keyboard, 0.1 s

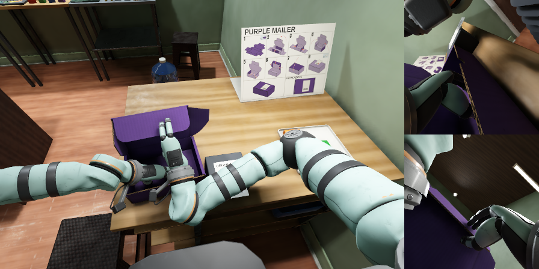R -93 386 317, -27 26 92, -7 -96 25, 27, tips 13 22 104, 17 61 105, 2 63 105. L -130 552 254, -7 97 24, -94 2 -35, 42, tips 13 -12 104, 18 -67 106, 3 -68 105. Base. Head -10 46. Camera 1388, 1 78 62, 100 -2 0

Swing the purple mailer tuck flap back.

R> a1 f4 w3 z8 thumb 0 -4 0 index 0 4 -1 middle 0 4 -1 L> z10
